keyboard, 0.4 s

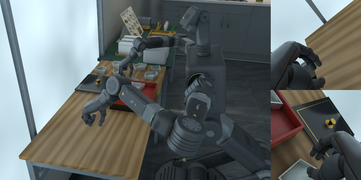R -35 730 1501, 12 99 2, -97 12 -19, 22, tips 15 28 125, 24 65 126, 7 65 126, -10 40 66, -21 39 59. L -148 631 849, 0 100 0, 98 0 -21, 23, tips 16 -28 125, 24 -66 125, 6 -66 125, -10 -41 66, -21 -39 59. Base. Camera 797, 1 49 87, 100 -2 0

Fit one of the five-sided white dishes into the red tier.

R> a1 f8 w6 L> x1
